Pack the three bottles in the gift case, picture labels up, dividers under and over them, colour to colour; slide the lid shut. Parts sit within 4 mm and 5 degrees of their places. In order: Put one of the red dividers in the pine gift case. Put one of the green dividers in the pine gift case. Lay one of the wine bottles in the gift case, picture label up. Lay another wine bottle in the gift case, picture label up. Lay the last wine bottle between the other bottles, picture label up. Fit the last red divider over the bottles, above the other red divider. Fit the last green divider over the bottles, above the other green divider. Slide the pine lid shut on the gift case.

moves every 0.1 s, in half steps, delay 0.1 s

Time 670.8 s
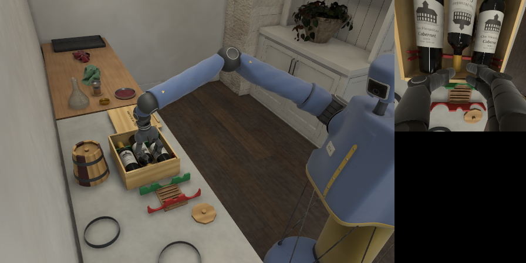C536 R452734525507599510584489552023t500478677i515522678m485523678e544620563

R531466444497448500500t500501500i500499500m500499500
R537476432496444499500t500502499i500498499
R541488425496444499500t500505499i500496499m500497500
R546498421496442499500t500508497i500493498m500494498
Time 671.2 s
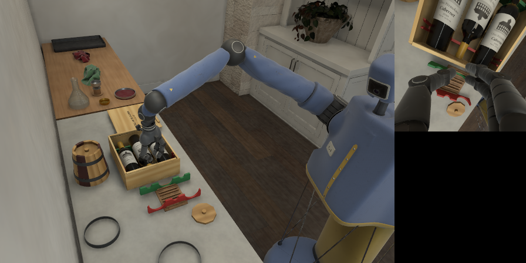C536 R458728514504599510560490580019t500480676i515520678m485522678e547612561

R546506418496442499500t500498501i500501501m500499501e499500482
R544512417496442499500e493510484
R543520421496444499500m500502501e492512480
R544526420496442499500e486524486
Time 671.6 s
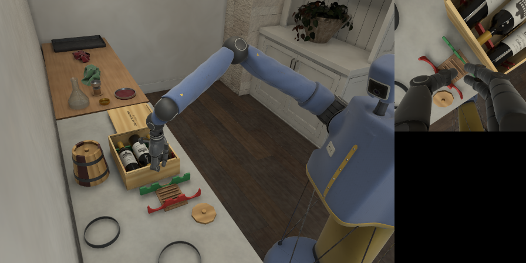C536 R467729497501600508521492597016t500481676i515518678m485520678e548609557

R543536427496442499500e483534489
R537542435494444500500
R531548446494450500500
R523544461497458500500e483536491
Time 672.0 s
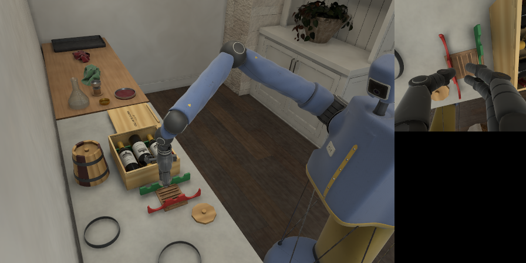C536 R475737481498600506479494598019t500479677i515520678m485520678e546613554

R514534475497470500500e480542500
R509524486497480500500e484536504
hold
hold
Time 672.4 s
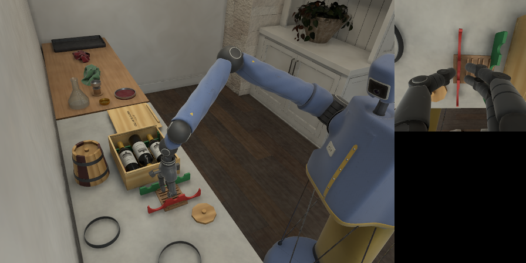C536 R478745475498600503456496590019t500479677i515520678m485520678e544618554

hold
hold
hold
hold
R503500500
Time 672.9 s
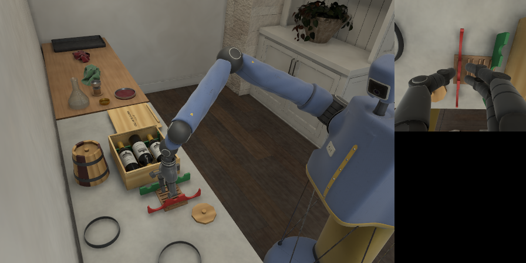C536 R478746475498600503455496589019t500479677i515520678m485520678e544619554

R503500500
hold
R501498499
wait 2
R501506499
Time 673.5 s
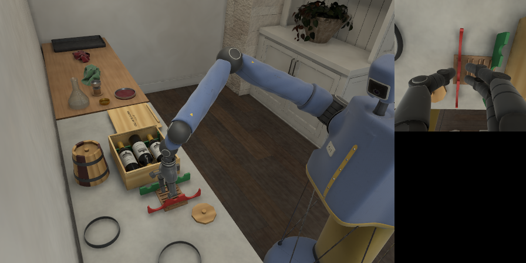C536 R478746475497600503455496589019t500479677i515520678m485520678e543619554

R503516500501500499500
R503532500
R503544500
R503546500
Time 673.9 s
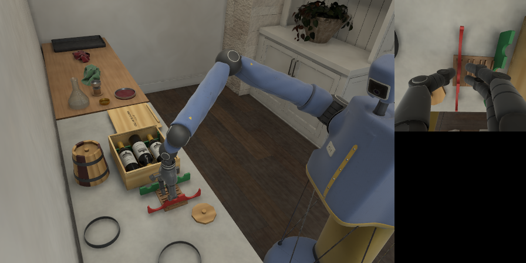C536 R478751476498600504455496589019t500479677i515520678m485520678e542622553

R504540499501500501500
R503532497
R503528497t500503500i500497500m500498500
R501522499500500500500t500505500i500495500m500496500
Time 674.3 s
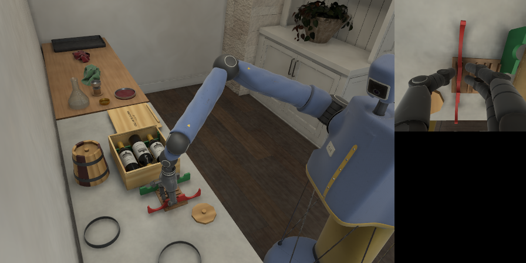C536 R478760476498600504455495589019t500479677i515520678m485520678e540627552

R501514499t500505500i500495500m500496500
R501506499t500505500i500495500m500496500
Rt500505500i500495500m500496500
Rt500501500i500495500m500496500
